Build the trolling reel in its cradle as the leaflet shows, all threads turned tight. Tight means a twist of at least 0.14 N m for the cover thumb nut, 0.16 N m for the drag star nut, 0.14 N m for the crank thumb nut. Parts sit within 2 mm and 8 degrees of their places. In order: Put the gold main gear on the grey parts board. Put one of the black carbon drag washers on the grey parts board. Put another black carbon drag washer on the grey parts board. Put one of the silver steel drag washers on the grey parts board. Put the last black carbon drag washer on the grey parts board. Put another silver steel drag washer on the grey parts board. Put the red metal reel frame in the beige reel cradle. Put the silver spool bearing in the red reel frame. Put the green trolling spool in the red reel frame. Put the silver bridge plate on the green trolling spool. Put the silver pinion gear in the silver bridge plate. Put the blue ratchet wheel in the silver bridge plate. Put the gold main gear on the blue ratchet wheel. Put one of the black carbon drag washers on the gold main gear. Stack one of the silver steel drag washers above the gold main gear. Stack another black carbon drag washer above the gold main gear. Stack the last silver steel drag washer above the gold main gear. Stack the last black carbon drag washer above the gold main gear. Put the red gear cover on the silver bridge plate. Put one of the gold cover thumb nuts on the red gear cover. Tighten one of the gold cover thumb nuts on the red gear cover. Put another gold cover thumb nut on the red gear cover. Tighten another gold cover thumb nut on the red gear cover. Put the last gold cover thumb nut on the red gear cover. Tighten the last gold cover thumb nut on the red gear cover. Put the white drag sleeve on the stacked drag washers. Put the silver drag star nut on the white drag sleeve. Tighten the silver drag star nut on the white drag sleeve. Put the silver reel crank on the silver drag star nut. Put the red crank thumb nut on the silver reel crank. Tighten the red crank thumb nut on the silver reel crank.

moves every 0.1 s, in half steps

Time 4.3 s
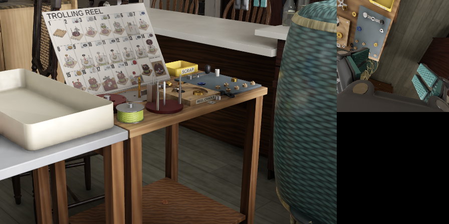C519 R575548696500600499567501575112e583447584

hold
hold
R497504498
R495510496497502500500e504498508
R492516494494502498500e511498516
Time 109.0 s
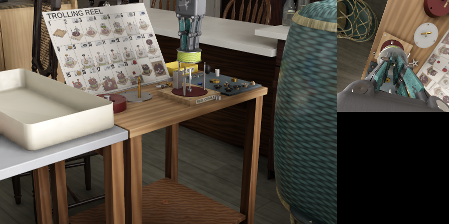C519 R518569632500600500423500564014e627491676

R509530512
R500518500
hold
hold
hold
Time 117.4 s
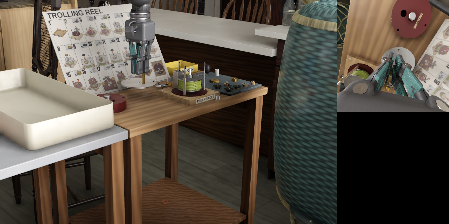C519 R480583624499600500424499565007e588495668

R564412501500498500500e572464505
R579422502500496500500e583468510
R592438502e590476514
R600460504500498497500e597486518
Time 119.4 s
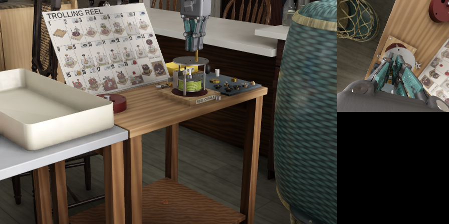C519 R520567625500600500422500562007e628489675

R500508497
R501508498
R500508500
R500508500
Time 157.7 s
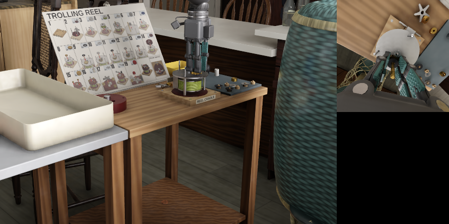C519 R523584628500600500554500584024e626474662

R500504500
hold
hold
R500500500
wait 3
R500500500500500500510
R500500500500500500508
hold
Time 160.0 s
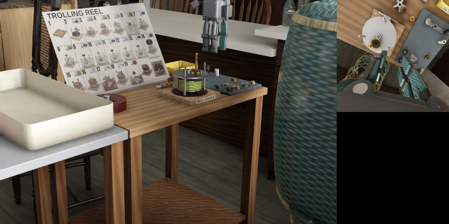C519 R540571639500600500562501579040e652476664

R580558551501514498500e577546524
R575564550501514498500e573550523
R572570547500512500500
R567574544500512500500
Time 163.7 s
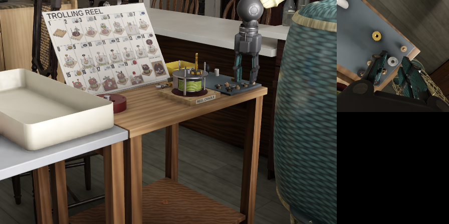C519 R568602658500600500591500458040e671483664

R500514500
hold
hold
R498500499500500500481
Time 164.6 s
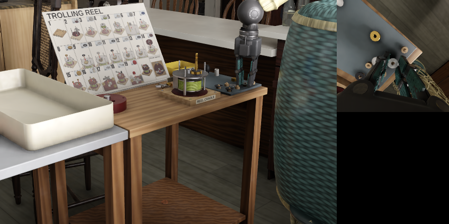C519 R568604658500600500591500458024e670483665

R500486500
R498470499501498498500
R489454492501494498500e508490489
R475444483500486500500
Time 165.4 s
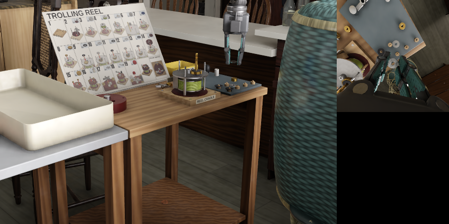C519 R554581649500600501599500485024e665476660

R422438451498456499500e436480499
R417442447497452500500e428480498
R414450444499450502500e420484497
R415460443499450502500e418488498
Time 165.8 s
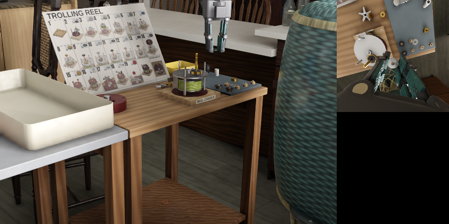C519 R536569638500600500598500521024e650471659

R423478449500456500500e419494501
R434492457500462500500
R452502471499472502500
R472504481499484502500
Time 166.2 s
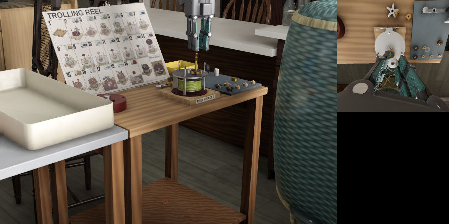C519 R524568629500600500590500544024e634470659

R488504493499492502500
hold
hold
hold
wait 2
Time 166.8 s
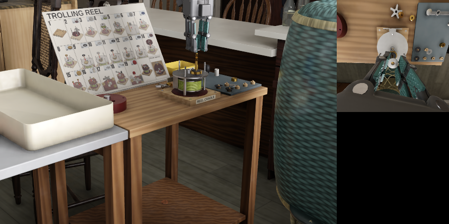C519 R523568629500600500589500546024e632470659

hold
R500500497
R499502494
R500504493
R501508496
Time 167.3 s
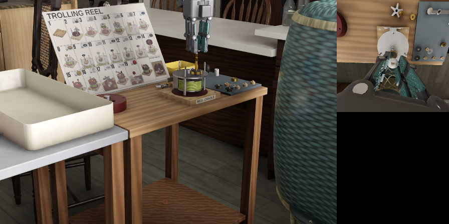C519 R523569628500600500589500546024e632470659

R500508500
R500508500
R498508499
R498510499
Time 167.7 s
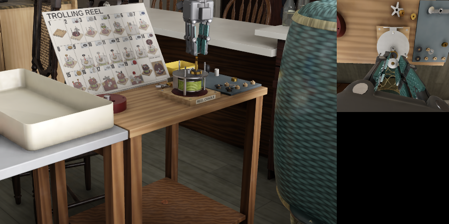C519 R523571628500600500589500546024e631470659

R500510500e495506506
R500508500e498508506
R500506500
hold
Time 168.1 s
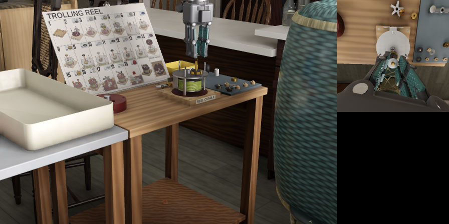C519 R523573628500600500589500546024e631471660

hold
hold
R501514498
R501530498
R500544500
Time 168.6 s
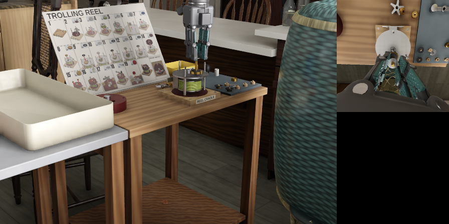C519 R523576628500600500589500546024e630472660

R500546500e479512511
R498536499e483512512
R500524500
R500512500
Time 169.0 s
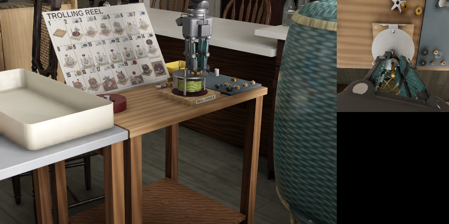C519 R523584628500600500589500546024e626474662

R500506500
hold
hold
R500502500500500500510
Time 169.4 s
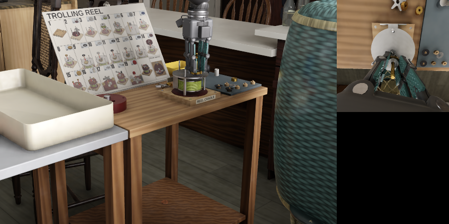C519 R523584628500600500589500546025e626474662

R500502500500500500508
hold
hold
hold
hold
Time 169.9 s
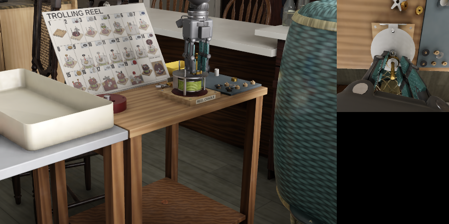C519 R523585628500600500589500546033e626474662

R500476497
R500452497
R500428497e528486489
R503420502500500500507e533490490
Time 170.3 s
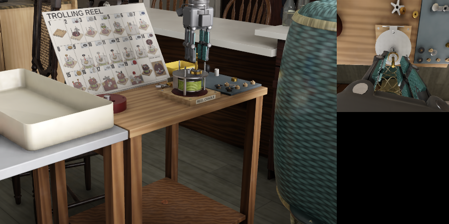C519 R523573628500600500589500546033e630472660

R513436515500498500500e542496497
R530462530501496498500e550508508
R548498549501492498500e561526526
R560530563500488500500e568542537
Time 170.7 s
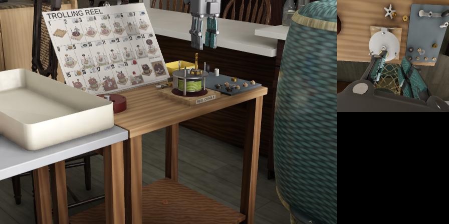C519 R530568636500600500587500550040e641473662

R561556565500488500500e564548539
R553572556500490500500e549550538
R542586544501492498500e531548536
R535592537501494498500e516544532
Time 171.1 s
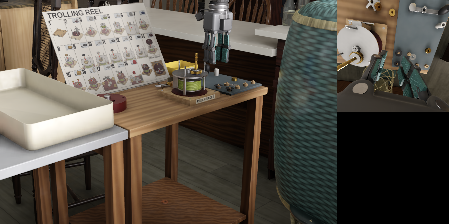C519 R541584648500600500583500556040e652484671

R526586525e505534526
R515568517502498501500e495526519
R508550506e493516512
R505532504e492510507
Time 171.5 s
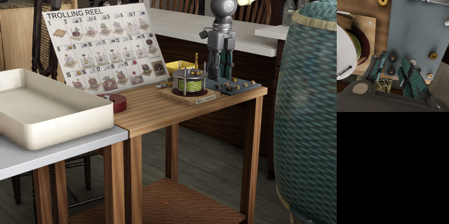C519 R545598651500600500582500557040e652490675

R502514501e496504502
hold
hold
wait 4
R497504500498500499494
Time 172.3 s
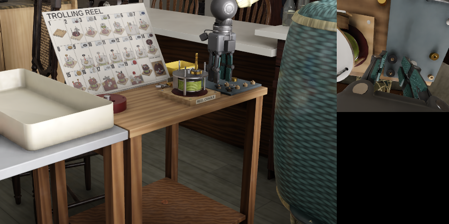C519 R545599651499600500582500557040e652491676

R495510504
R495518504
R497522500
R501518498
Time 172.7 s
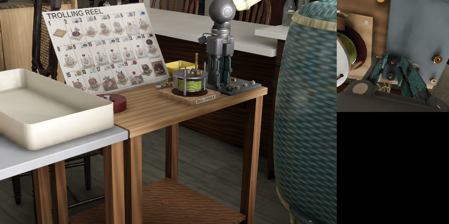C519 R544603651500600499582500557034e649492676

R500512500
hold
hold
R500498497500498500487
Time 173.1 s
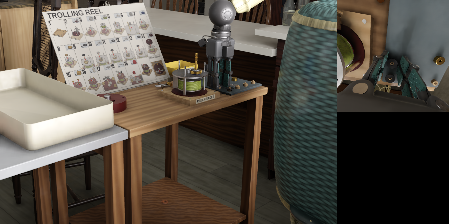C519 R544604652500600500582500557034e648492677

hold
hold
R500500500
hold
hold
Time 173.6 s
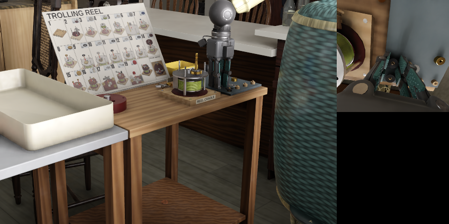C519 R544604651500600500582500558025e649492677

R500486500e506500499
R498470499e511494496
R497454498e516488489
R495440494e515482484
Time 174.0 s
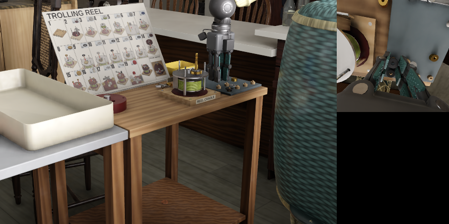C519 R544597651500600500582500558025e651491676

R487422485e509472479
R477408475e498464473
R465408463501500498500e483458469
R457414454e469456469
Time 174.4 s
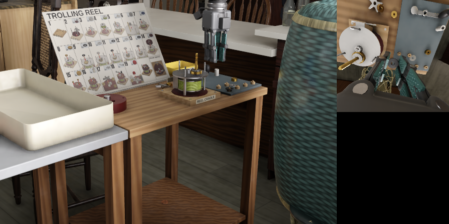C519 R538578645500600500582500558025e651484670

R448426446e454454468
R443440439e444458468
R445462440e441466472
R452484448e443476479
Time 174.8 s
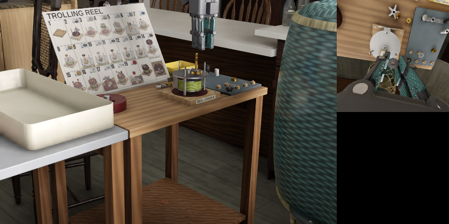C519 R527567633501600501581499558025e639474663

R467502465
R479510479
R490508490
hold
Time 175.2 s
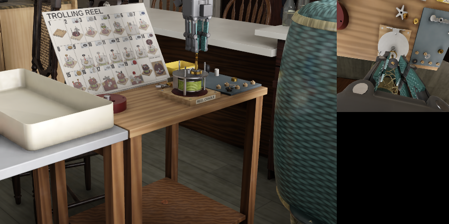C519 R522568629500600500582500558025e632472661

hold
hold
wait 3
R501500498
R501502496
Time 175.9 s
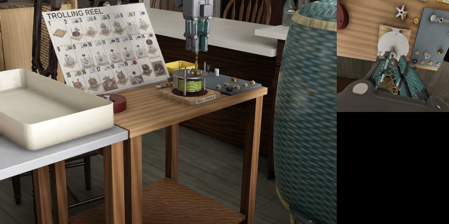C519 R523568629500600500582500558025e632472661

R501504496
R500506497
R501508498
R500510500
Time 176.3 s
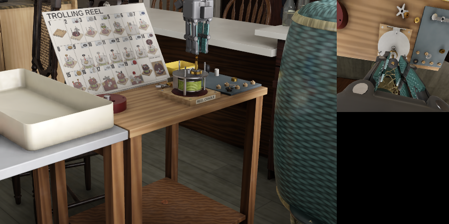C519 R523570628500600500581500558025e632472661

R500510500
R500508500
R500508500
R498508499
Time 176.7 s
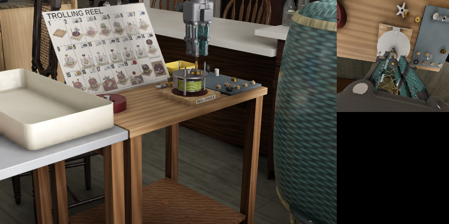C519 R523572628500600500582500558025e631472661

R498508499
hold
R501500498
hold
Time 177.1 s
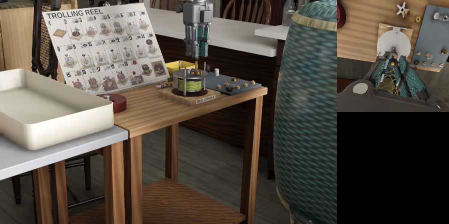C519 R523573628500600500582500558025e631473661

hold
R498514499
R500528500e490512510
R500542500e486514515
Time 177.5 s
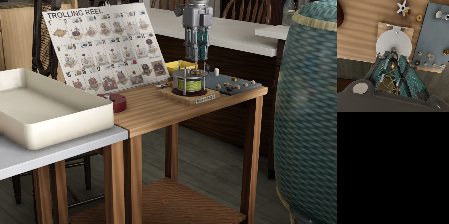C519 R523577628500600500582500558025e629473662

R500546500
R498534499
R498522499
R500512500
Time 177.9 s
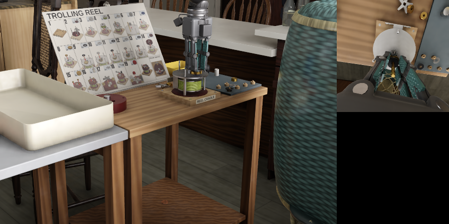C519 R523583628500600500582500558025e626475663

hold
R501502498
hold
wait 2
R500500500500500500510
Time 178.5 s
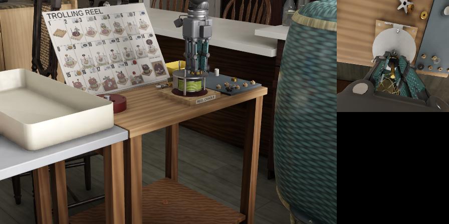C519 R523584628500600500582500558025e626475663

R500500500500500500508
hold
hold
hold
hold
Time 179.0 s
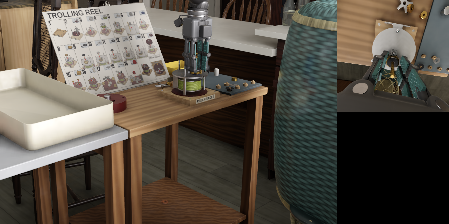C519 R523584628500600500582500558033e626475663

R498478499
R500454497e521494496
R501430498e529492492
R503424502498500499507e532490491
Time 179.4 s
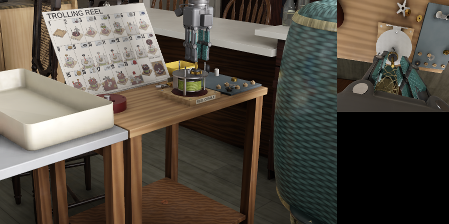C519 R523573628500600500582500558033e630474662

R510436510492492494500
R521460519484484488500
R536488532476474479500
R546508542471468473500e504560554
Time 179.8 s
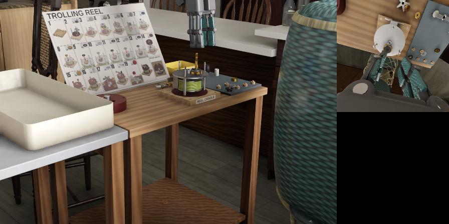C519 R529566633512599488572500569040e635478666

R552522544470466467500e493562552
R553530546472464464500e480556543
R553538546475464463500e471550535
R550544546476464462500e461544531
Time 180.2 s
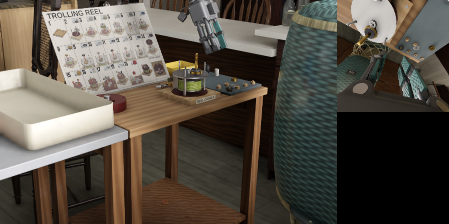C519 R540572643540588475552500585040e633490676

R550552546480464460500e453540525
R550558546483466459500e443520509
R549564545486466459500e427488484
R547566544488466460500e409466464
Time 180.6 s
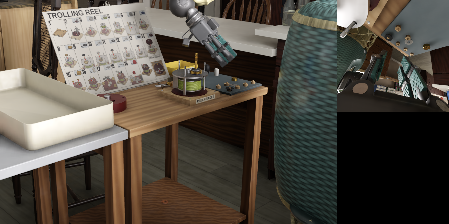C519 R551585653569569478530501595040e622494678

R542564537492470464500e406464456
R534558531496476472500e410470456
R525544524499482482500e425474460
R516530515500488487500e441478465
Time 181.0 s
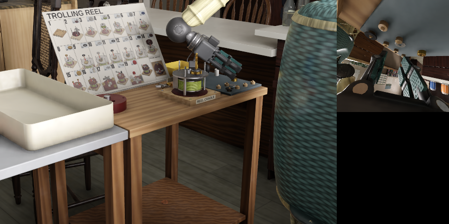C519 R557596659583554487515501599040e604488670

R508516506e465486476
hold
hold
hold
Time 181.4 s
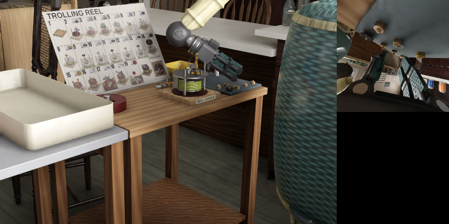C519 R558597659584553489513500599040e600486667

hold
hold
hold
R500500500500498500492
hold
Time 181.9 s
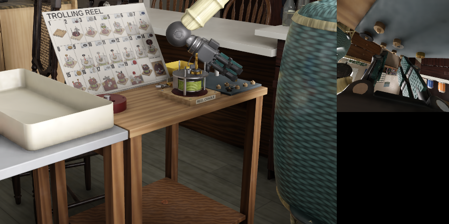C519 R558597660584553489512500599032e600486666

hold
hold
R497508500
R496524502
R496530502
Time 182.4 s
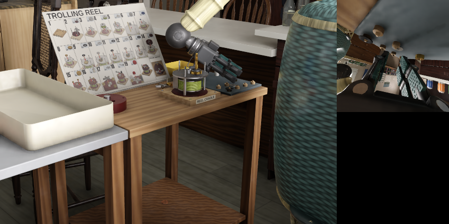C519 R557600660584553489512500599032e598487667

R497524500
R500514500
hold
R501506498
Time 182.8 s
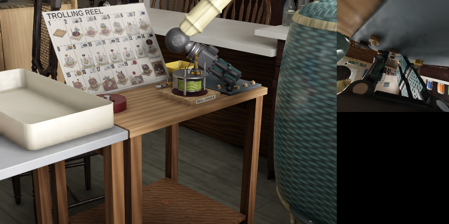C519 R557602660584553489512500599032e596489667

hold
hold
R501504498
R501502498500500500490
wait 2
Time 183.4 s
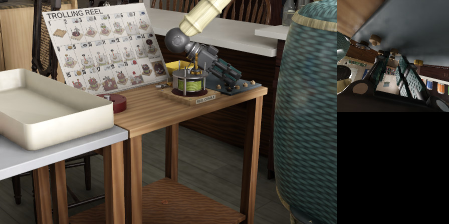C519 R557602660584552489512500599027e596489667

hold
hold
hold
R502484501
R503466500e509470479
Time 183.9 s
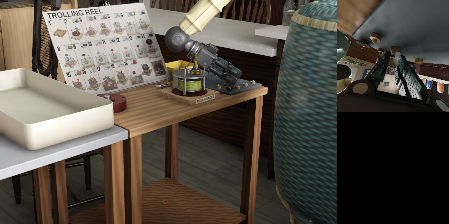C519 R557600660584553489512500599022e597488667

R515464497e507456465
R520476493e508464473
R514490495
hold
